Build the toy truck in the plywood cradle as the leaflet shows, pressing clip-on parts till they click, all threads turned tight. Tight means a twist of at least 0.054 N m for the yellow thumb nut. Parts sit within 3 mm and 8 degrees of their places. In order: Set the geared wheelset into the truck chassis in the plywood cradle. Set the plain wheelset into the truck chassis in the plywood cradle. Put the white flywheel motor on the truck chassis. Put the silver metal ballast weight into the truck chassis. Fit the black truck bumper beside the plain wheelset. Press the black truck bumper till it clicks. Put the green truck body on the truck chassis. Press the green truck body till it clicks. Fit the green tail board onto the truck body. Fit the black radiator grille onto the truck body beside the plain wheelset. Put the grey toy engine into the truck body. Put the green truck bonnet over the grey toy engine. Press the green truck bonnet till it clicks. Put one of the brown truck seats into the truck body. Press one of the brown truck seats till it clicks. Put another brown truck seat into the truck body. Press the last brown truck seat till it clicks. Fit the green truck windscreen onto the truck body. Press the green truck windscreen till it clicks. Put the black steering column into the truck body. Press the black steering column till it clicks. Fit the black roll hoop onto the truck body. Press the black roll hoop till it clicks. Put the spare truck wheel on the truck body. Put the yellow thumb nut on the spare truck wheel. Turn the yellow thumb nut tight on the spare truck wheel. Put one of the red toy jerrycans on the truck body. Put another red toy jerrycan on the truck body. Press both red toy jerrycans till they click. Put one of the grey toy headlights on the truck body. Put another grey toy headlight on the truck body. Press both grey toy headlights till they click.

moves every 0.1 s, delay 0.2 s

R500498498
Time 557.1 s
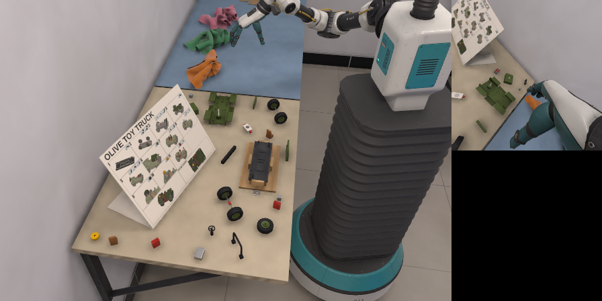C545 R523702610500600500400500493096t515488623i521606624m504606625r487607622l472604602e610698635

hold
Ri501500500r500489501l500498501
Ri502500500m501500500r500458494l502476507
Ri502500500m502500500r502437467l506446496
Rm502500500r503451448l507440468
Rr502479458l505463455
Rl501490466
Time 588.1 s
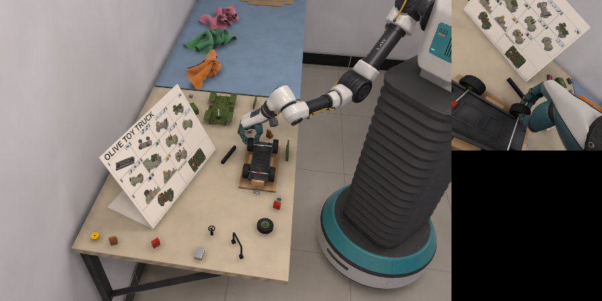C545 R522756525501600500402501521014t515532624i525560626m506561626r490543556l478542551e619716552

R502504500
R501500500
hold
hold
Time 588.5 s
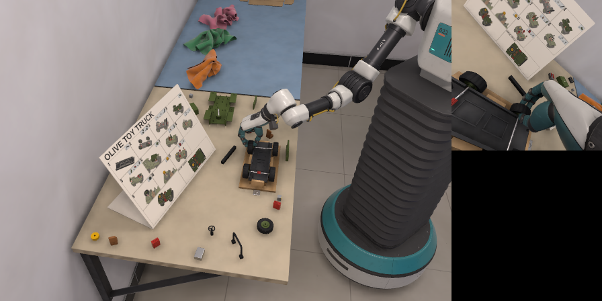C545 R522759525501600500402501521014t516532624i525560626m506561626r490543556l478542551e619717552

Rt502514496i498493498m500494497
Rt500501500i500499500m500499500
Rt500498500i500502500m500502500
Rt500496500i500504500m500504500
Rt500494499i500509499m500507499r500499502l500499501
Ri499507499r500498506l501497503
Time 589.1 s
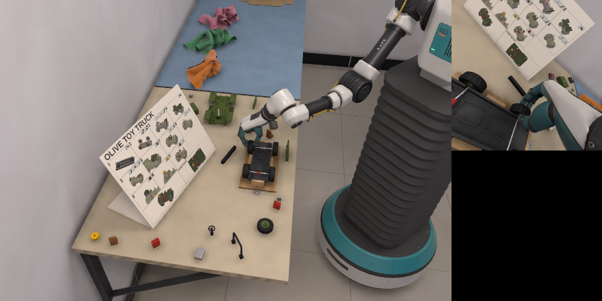C545 R522759525501600500402501521018t515529625i525562626m506562626r490543556l478542551e619717552

Rt500498500i499503500m500503500r500499504l500499504
Rt500501500r500497504l500499503
R501494499i500499500m500499500r500498504l501500505
R501487499
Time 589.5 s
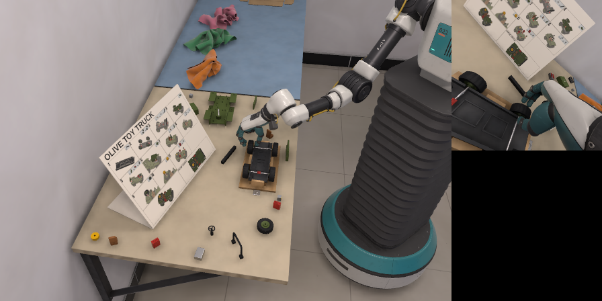C545 R522759525501600500402501521030t515524624i524569625m506569625r490541560l478540554e619717552

R501481500l501500504
R502480500r500501502
R501484500
R501491500
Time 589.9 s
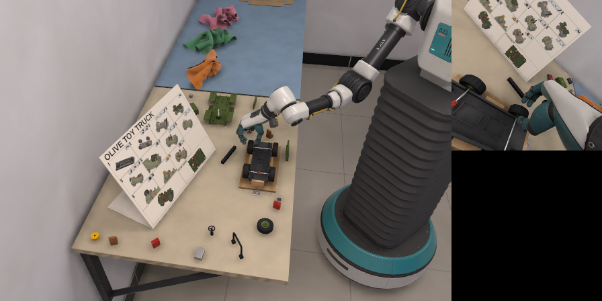C545 R522755525501600500402501521028t516526624i524568625m506568625r490539564l479539559e619716552

hold
hold
hold
R502496510500498500500t499495500i500505500m500505500
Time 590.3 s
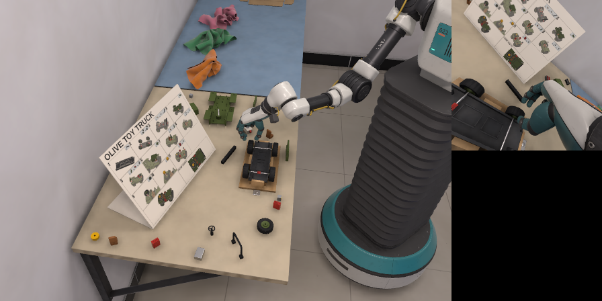C545 R522752525501600500402501521028t516526624i524568625m506568625r490540566l479539560e618716552

R501494522500496500500
R501492536500493500500
R500490544500492501500
R501490549500491501500t500499500
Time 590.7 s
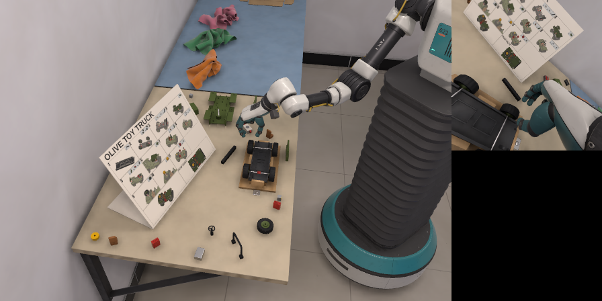C545 R522750533501600500401501516037t515521624i524573625m506573625r490540566l479539560e619719559

R501490546500491500500
R501491538500492500500
R501493527500494500500
R501495514
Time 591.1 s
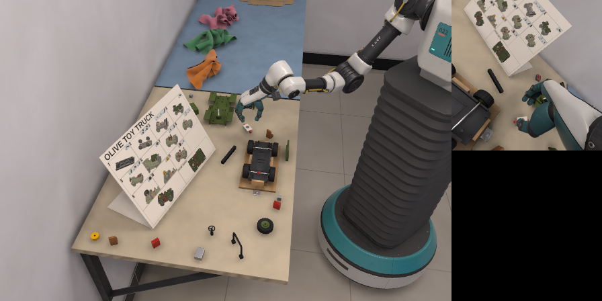C545 R523747550501600500400501505038t515520624i524573625m506573625r490540566l479539560e619721574

R501497505
hold
hold
hold
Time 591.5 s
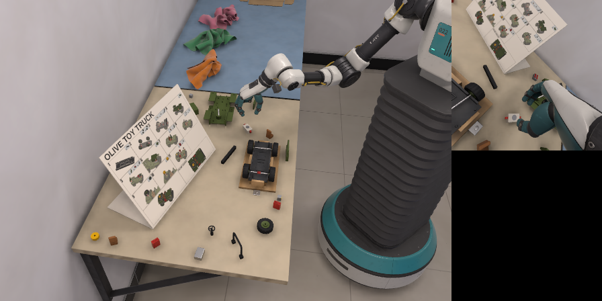C545 R523746555501600500400501501038t515520624i524573625m506573625r490540566l479539560e618721583

hold
B499500501
B496497510
B489491527
B482484545
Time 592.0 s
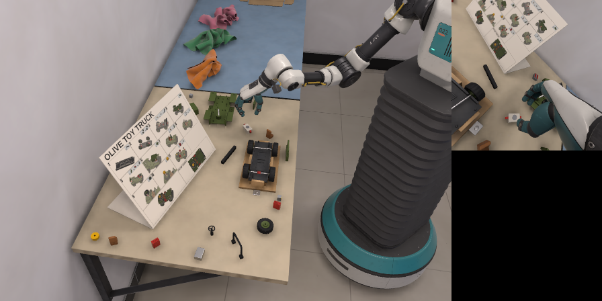C545 R523747555501600500400501501038t515520624i524573625m506573625r490540566l479539560e618721583

B477480557
B475478563
B476479559
B481483548
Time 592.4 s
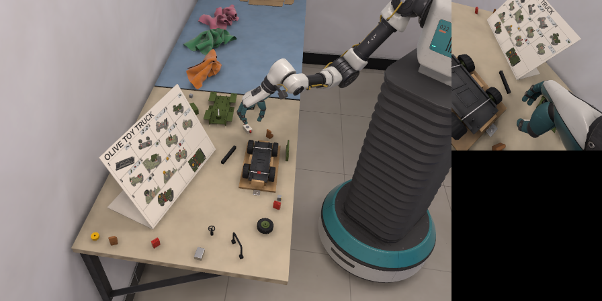C545 R526746540501600500401501485038t515520624i524573625m506573625r490540566l479539560e616721584

B488489531
hold
hold
hold
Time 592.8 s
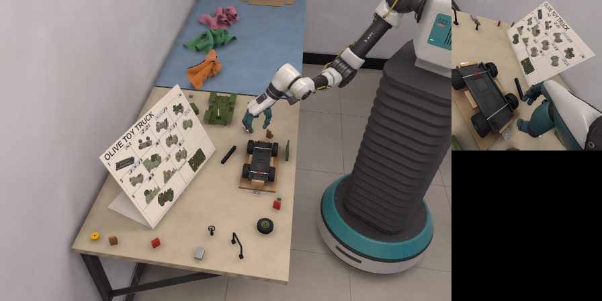C545 R529746531501600500403501475038t515520624i524573625m506573625r490540566l479539560e614721582

hold
hold
hold
hold
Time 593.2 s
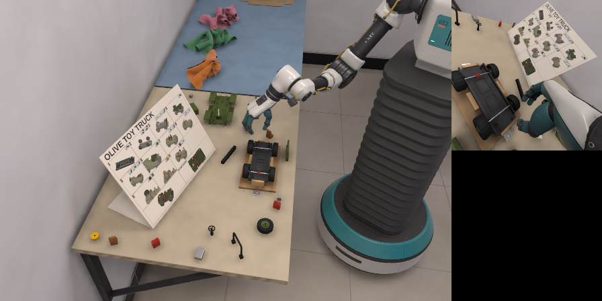C545 R529746530501600500403501476038t515520624i524573625m506573625r490540566l479539560e614721582

hold
hold
R499502510500498500500
R496507521500496500500
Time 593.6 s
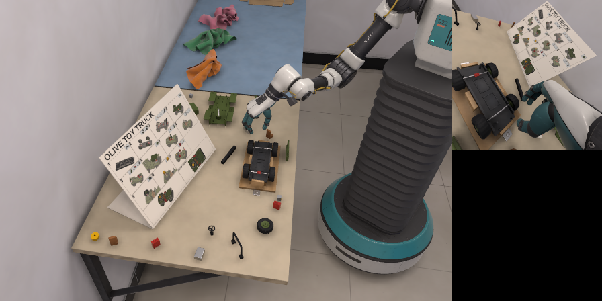C545 R529746531501600500403501476038t515520624i524573625m506573625r490540566l479539560e614721583

R492512535500493500500
R489515542499491501500
R489517546499490501500
R490517545500490500500
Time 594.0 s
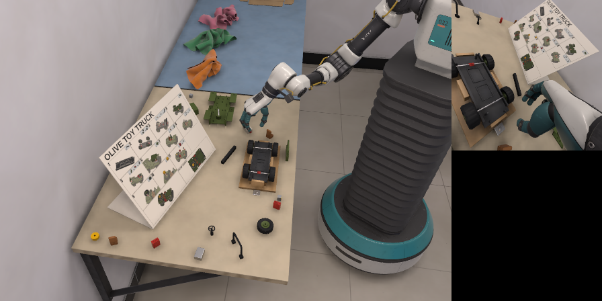C545 R526751541501600500405501469038t515520624i524573625m506573625r490540566l479539560e613721592

R492512536500492500500
R494508526500495501500
R497504514500497501500
hold
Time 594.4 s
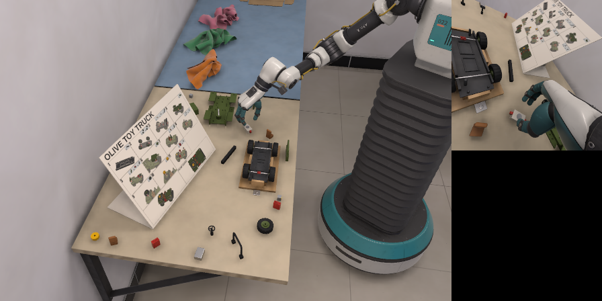C545 R522758558500600500410500457038t515520624i524573625m506573625r490540566l479539560e610713616

hold
hold
hold
hold
R501499499
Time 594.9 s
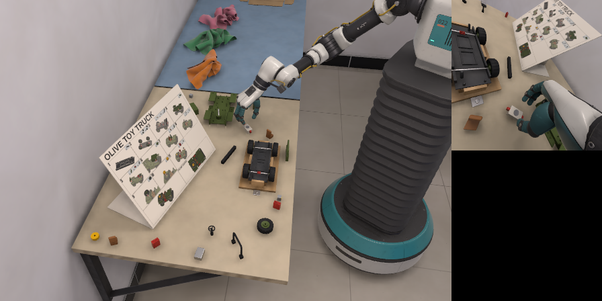C545 R522758560500600500410500456038t515520624i524573625m506573625r490540566l479539560e610713618

hold
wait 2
R501506499
R500513499500499499500
R500519499
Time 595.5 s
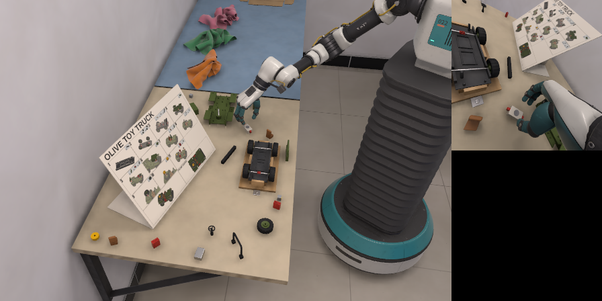C545 R522759559499600500410500456038t515520624i524573625m506573625r490540566l479539560e610713617

R500519499500499500500
R501518499
R501513500
R501507500
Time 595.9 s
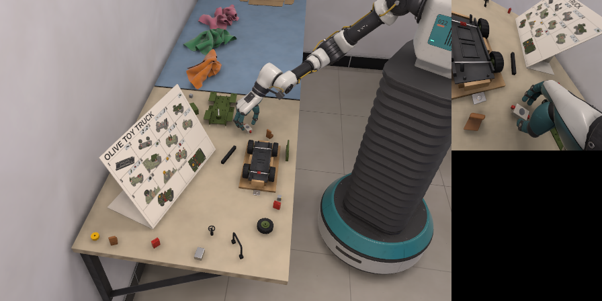C545 R522767559501600500411501454038t515520624i524573625m506573625r490540566l479539560e611716613

hold
hold
Rt500505500i500495500m500495500
hold
Ri500494500m500495500
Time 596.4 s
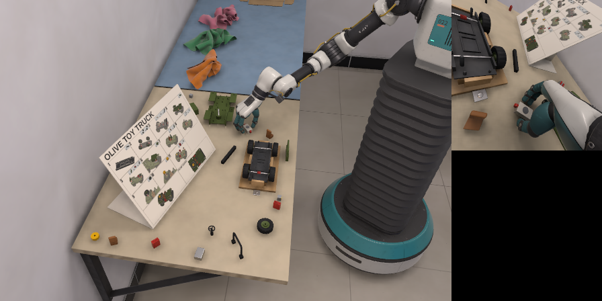C545 R522770559500600500411500454038t515520624i524573625m506573625r490540566l479539560e612717612

Rt500504500i500494500m500495500
Ri500494500m500495500
Rt500504500i500494500m500495500
Rt500501500i499494500m500495500
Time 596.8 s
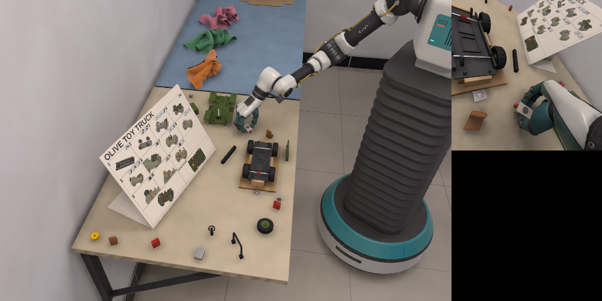C545 R522770559500600500411500454026t515525624i524566626m506567625r490540566l479539560e612717612

Rt500502499i499498499m500498499
Rt501510498i499496498m500497498r500500499l500500498
Rt502517495i499494497m500495497r500500497
R501496500t502518495i499492498m499493497l501500497
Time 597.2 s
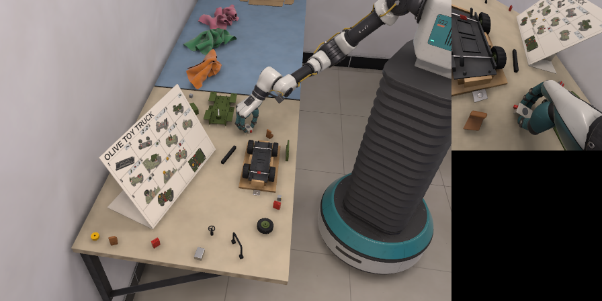C545 R522770559500600500411500454022t515525625i524561626m506562626r490540566l479539560e612716612

R501487500t502517495i499491497m499492497r500500497
R501476500r500500497l501500498
R501470499l500500498
R501472499r500500497l500500498
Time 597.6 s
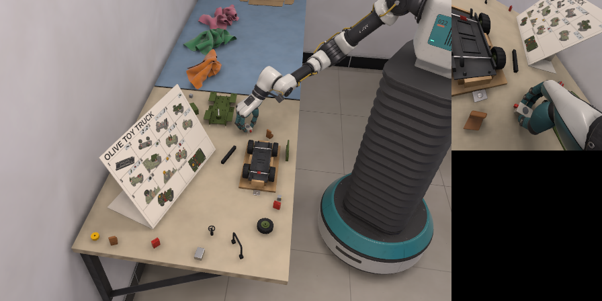C545 R522767559500600500411500455019t515528624i524562625m506562625r490540562l479540557e611715614

R501482500
Rt501517495r500501497l500501498
hold
hold
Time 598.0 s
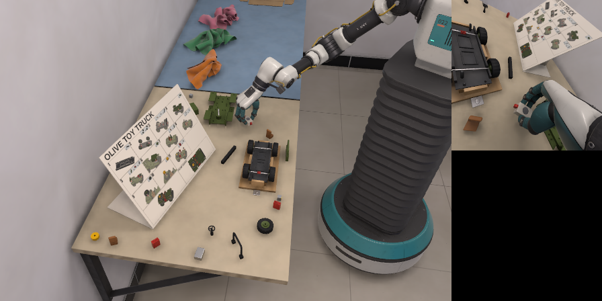C545 R521758559500600500411500454019t515528624i524562625m506562625r490540559l479540554e609713617

R501488499r500501499l500501498
R502476497500501500500
R503465489500503500500
R504463479500507500500r499501499
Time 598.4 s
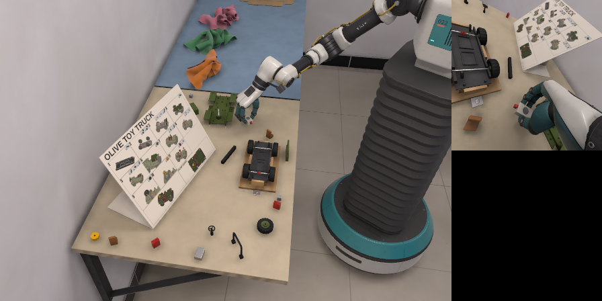C545 R521756559500600500411500455019t515528624i524562625m506562625r490541557l478541552e608711618

R506473465500511500500
R507485454500515499500
R509494447500517499500
R509497445500517500500
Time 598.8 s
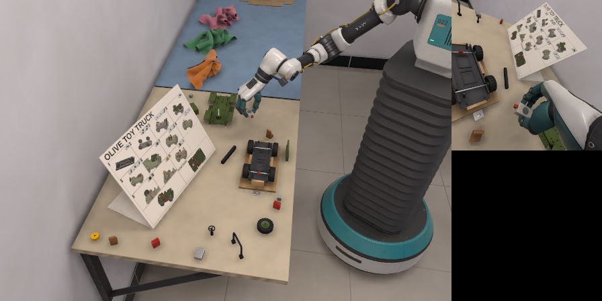C545 R522745552500600500407500463019t514528624i524562625m506562625r490542556l478541551e607713610

R509499446500517500500
R509499446500517500500
R510498448500517500500
R510498447500517500500
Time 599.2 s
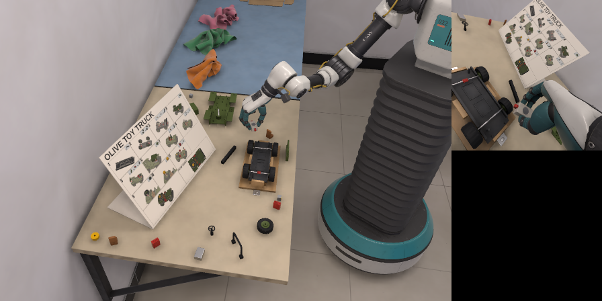C545 R525744527501600499401501489019t514528624i524562625m506562625r490542556l478541551e613718572

R510500448500517501500
R509504451500516501500
R507517466499511500500
R504529484499505500500
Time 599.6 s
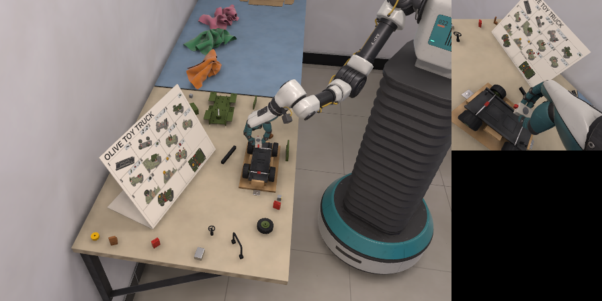C545 R528744506501600498401501513019t514528624i524562625m506562625r490542556l478541551e616710549

R502532497
R501523500
R501512501
hold
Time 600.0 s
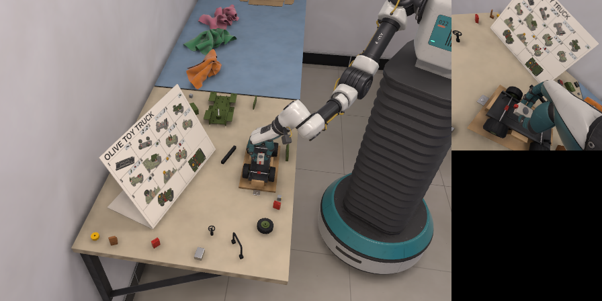C545 R529754499501600498402502520019t514528624i524562625m506562625r490542556l478541551e616707546

hold
hold
hold
hold
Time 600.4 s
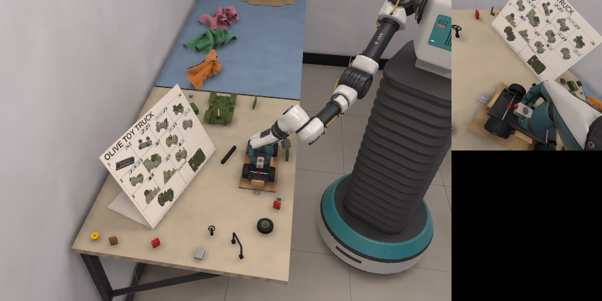C545 R529757499501600497402502520019t514528624i524562625m506562625r490542556l478541551e616708546

hold
R502497501
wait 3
R501499500499501499500
R500500501497501497500
R500500501495501495500
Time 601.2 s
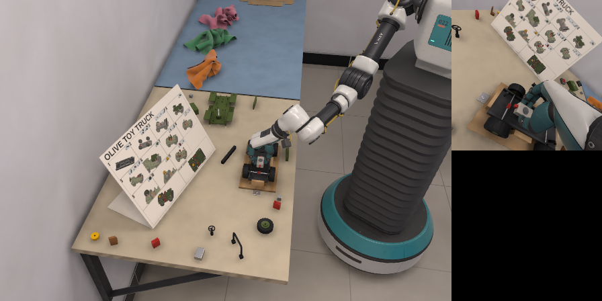C545 R529757499501600497402502520019t514528624i524562625m506562625r490542556l478541551e616708546

R500500501495501495500
R501500501495501495500
R501501501496501496500
R501502501497501497500
